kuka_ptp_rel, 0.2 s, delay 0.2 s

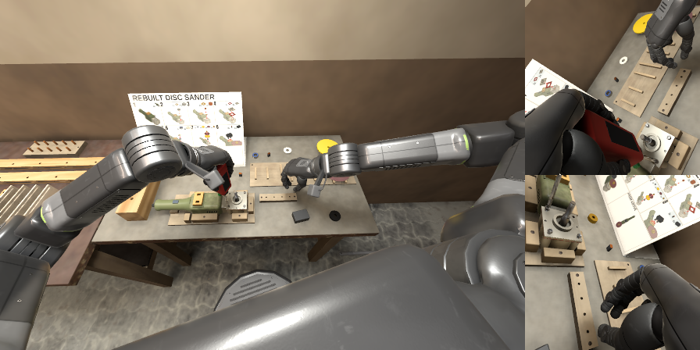R joints 93 71 -123 130 42 -36 46, 357 -221 112, 0 0 -100, 82 57 1, 13, tips 15 33 125, 24 61 126, 7 61 125, -9 41 66, -21 39 59. L joints 60 27 -61 125 51 -86 37, 370 -3 226, 0 0 -100, -70 72 0, 36, tips 15 -21 124, 21 -72 126, 4 -72 125, -13 -71 122, -28 -67 109. Torso joints 358. Base. Head -17 53. Camera 65 -24 641, 56 -18 -81, -30 -95 0

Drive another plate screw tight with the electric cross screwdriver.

R: GRIP(13.3)
L: PTP_REL {A1 -0.43, A2 0.16, A3 -0.25, A4 -0.10, A5 -0.45, A6 0.44, A7 -0.19}
L: GRIP(21.1)
